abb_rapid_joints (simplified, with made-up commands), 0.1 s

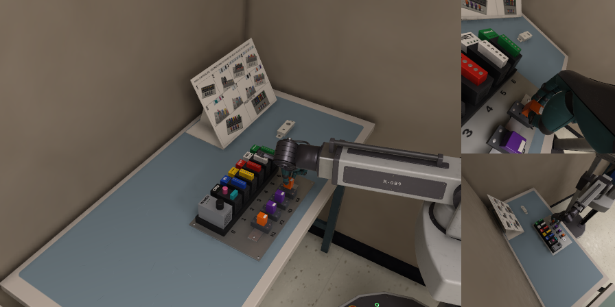R joints 7 84 23 -36 -90 102, 534 -168 83, 2 0 -100, -28 -96 -1, 18, tips 15 31 121, 23 64 123, 6 64 122, -8 29 64, -17 31 56. Torso joints 698. Base. Camera 470 959 1142, 18 -74 -65, -97 -24 1
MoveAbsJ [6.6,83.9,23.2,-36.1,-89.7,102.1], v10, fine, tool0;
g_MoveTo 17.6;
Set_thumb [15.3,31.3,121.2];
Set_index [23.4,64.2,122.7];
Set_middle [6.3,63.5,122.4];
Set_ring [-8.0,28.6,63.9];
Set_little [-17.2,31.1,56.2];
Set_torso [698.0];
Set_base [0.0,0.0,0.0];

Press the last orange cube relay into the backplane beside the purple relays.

MoveAbsJ [6.7,83.9,23.1,-36.0,-89.7,102.0], v10, fine, tool0;
g_MoveTo 3.1;
Set_thumb [16.5,43.8,116.9];
Set_index [23.0,58.2,120.8];
Set_middle [6.0,56.9,120.1];
Set_ring [-8.1,28.7,62.7];
Set_little [-16.7,31.2,56.9];
